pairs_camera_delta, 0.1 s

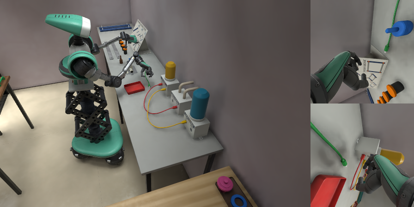R -73 -225 1693, -2 97 -22, 100 3 8, 17, tips 17 25 107, 17 70 108, 6 43 74, -10 40 66, -21 40 59. L -239 -644 2075, -19 -3 98, -98 6 -19, 17, tips 17 -25 107, 17 -70 108, 7 -44 74, -10 -40 66, -21 -39 59. Base. Camera 1015, 0 -76 -64

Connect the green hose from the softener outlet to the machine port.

R: position x=+1 y=+4 z=+2 rotation rx=+0.1 ry=+0.0 rz=+0.0 grip=+1 thumb thumb_x=+0 thumb_y=+0 thumb_z=+0 index index_x=-1 index_y=+1 index_z=+0 middle middle_x=+0 middle_y=+0 middle_z=-1 ring ring_x=+0 ring_y=+0 ring_z=+0 little little_x=+0 little_y=+0 little_z=+0 | L: position x=+1 y=+0 z=-2 rotation rx=+0.1 ry=+0.0 rz=+0.0 grip=+1 thumb thumb_x=+0 thumb_y=+1 thumb_z=+0 index index_x=+1 index_y=+1 index_z=+0 middle middle_x=+0 middle_y=+1 middle_z=+0 ring ring_x=+0 ring_y=+0 ring_z=+0 little little_x=+0 little_y=+0 little_z=-1 | base forward=+0 left=+0 turn_left=+0.0
